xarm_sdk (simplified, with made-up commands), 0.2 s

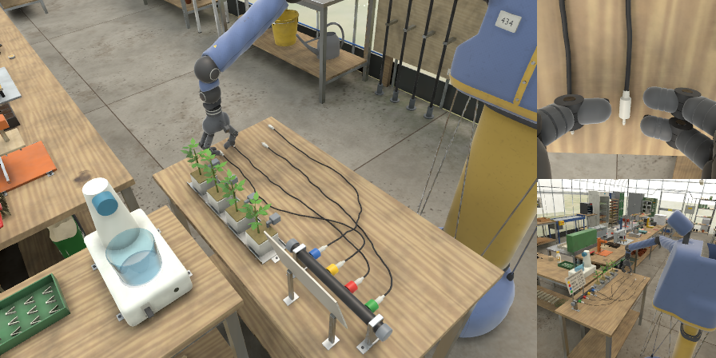R 770 -718 881, 0 -1 -100, 100 1 0, 28, tips 0 -26 159, 15 24 160, -15 25 160. Base. Camera 1276 453 1849, -38 -63 -67, -81 58 -8
arm.set_servo_cartesian([769.9, -717.9, 880.6, 179.8, 0.3, 90.5])
arm.set_gripper_position(156)
arm.move_thumb(0.0, -25.8, 158.5)
arm.move_index(15.2, 24.5, 160.0)
arm.move_middle(-15.2, 24.8, 160.1)
base.move(0.0, 0.0, 0.0)

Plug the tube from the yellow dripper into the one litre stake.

arm.set_servo_cartesian([770.4, -720.1, 860.3, 179.7, 0.4, 90.4])
arm.set_gripper_position(127)
arm.move_thumb(0.0, -23.8, 158.5)
arm.move_index(15.2, 20.8, 160.0)
arm.move_middle(-15.2, 21.2, 160.1)
